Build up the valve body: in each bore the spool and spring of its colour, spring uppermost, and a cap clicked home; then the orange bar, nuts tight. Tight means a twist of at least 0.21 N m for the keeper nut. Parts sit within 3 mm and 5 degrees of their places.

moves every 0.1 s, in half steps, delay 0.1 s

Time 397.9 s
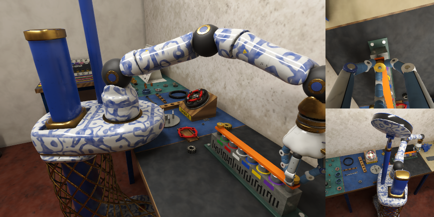C524 R581594347500600500401500515025t500480647i517511647m480509648e533516410

R500498500500384500500t500498500i502501500
R500498500500384500500t500495499i505503499m495504499
R500500500502384501500t500493499i505502500
R498500499502386499500t500495500m497503499e493488488
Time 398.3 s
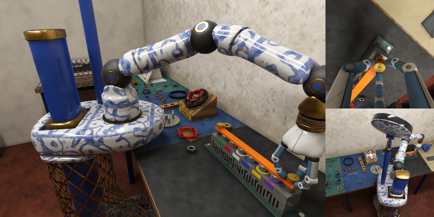C524 R581594347500600500416500445030t500478647i519512647m479511648e531513408

R500500500502386499500
R500498500500384500500
R500498500500384500500
R500500500501384498500
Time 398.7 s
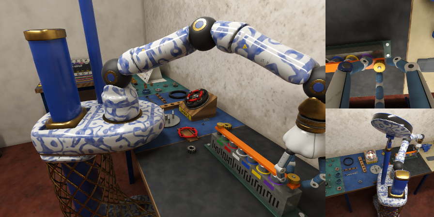C524 R581594347500600500495500400038t500473647i523514647m476513647e529509405

R500500500502384499500m501500500
R500498500502384501500
R498498499500386500500e491492487
R500500500500386500500
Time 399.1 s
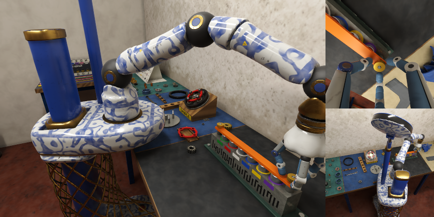C524 R581594347500600500570500429038t500473647i523514647m477513647e526507401

R500500500500384500500
R500500500502384499500
R498498499502386499500
R500498500500386500500
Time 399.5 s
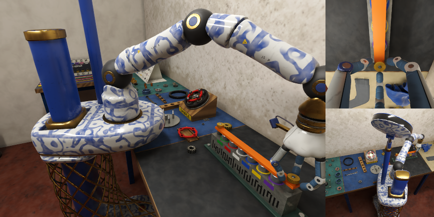C524 R581594347500600500600500505038t500473647i523514647m477513647e523505397

R499500502500386500500
R500500500501384498500e492494485
R498500499501384498500
R500500500500384500500t500503500i497498500m502499500
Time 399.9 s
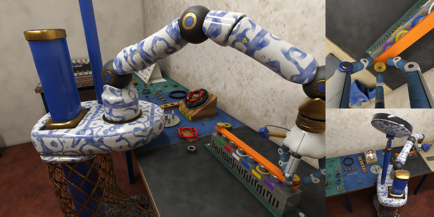C524 R581594347500600500564500577038t500473647i523514647m477513647e521503394

R500500500500384500500t500505500i496497500m504497500
R500498500501392498500t500505500i495497500m504497500
R500498500501432498500t500505500i495497500m504497500
R500500500500474500500t500505500i495497500m505498500
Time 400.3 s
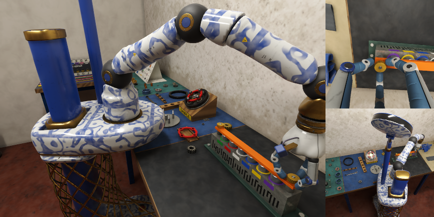C524 R581594347500600500498500600030t500477647i520511647m480511647e519503391

Rt500505500i498498500m505498500
Rt500505500i500500499m500501500
R500500500500508500500t500503498i494497497m504498498
R500500500500550500500t500506497i489494495m509495495
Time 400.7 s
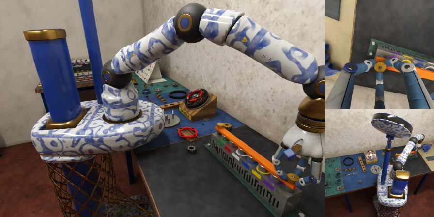C524 R581594347500600500487500599025t500481647i519511647m482510647e518503390

R499500502500596500500t500507496i487493494m512493494
R498500501499618502500i487493494
R500500500499624502500t500509496i486494494m512493495
R500500500499626502500t500510496i485493493m513493494
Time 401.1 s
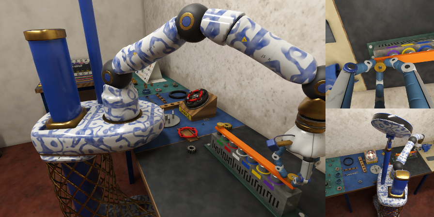C524 R580594347500600500551500586023t500482646i518509647m483510646e521504394

R500498500500626500500t500510495i484493492m514492493e518508526
R500500500500624500500
R500500500499624502500
R500500500499624502500
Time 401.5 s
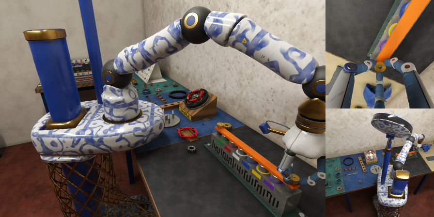C524 R580594347500600500599500514022t500482646i517509647m483509646e524505399

R501498498498626501500
R501498498498624501500
R501500498498624499500
R501500498500626500500
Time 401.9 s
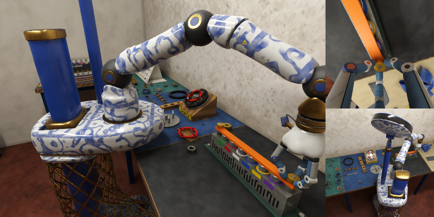C524 R581594347500600500573500431022t500481646i518509646m483509646e527507402

R501498498500626500500t500511495i484495493e515516521
R501500498499624502500
R501498498498616501500
R501498498498576499500i483496493m512492494
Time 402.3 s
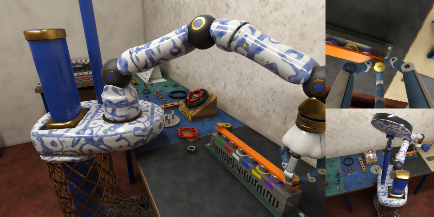C524 R581594347500600501503501400022t500481646i518508646m484510646e529510405

Ri483498493m511489493
R499498498500506500500i482500493m509487493
Ri482501493m509485493
hold
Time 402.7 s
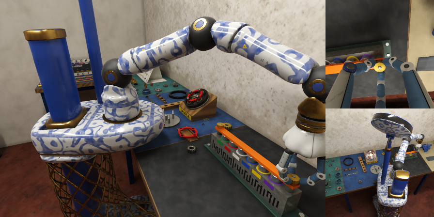C524 R581594347500600500470500405022t500481646i518506646m485512646e530511406

Rt500515493i478499491m513483490
R499500498t500525486i467491480m525477479
R499500496500502500500t500533478i459486468m534472467
R499498496500512500500
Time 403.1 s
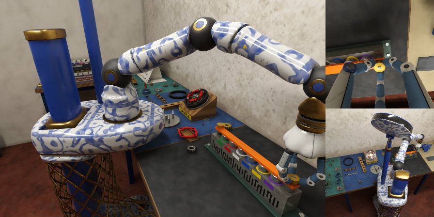C524 R581594347500600500470500405021t500481646i516506646m485511646e530511406

R499498498500524500500i460487470
R499498498500530500500t501532479m533472468
R499498498498530499500i460487469m533471467
R499498498498520499500
